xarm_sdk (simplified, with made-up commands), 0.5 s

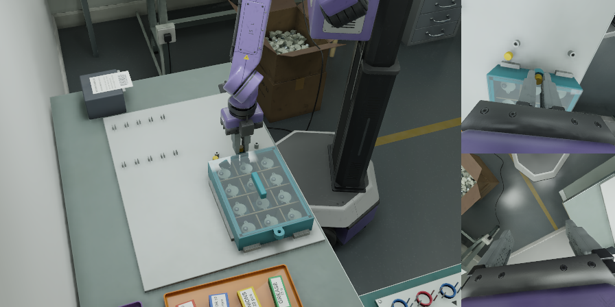R 329 -77 273, 0 0 -100, 0 100 0, 94. L 309 486 78, 0 0 -100, -93 -37 0, 14. Base. Camera 296 1407 1036, 3 -68 -73, -100 -5 1
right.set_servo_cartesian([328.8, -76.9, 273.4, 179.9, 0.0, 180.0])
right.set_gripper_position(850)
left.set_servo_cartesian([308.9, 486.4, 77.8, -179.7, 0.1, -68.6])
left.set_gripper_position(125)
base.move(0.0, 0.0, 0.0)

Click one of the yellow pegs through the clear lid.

right.set_servo_cartesian([330.0, -75.3, 273.4, 180.0, 0.0, 180.0])
left.set_servo_cartesian([308.9, 486.5, 78.6, -179.7, 0.1, -68.6])
left.set_gripper_position(280)
base.move(0.1, 0.0, 0.0)
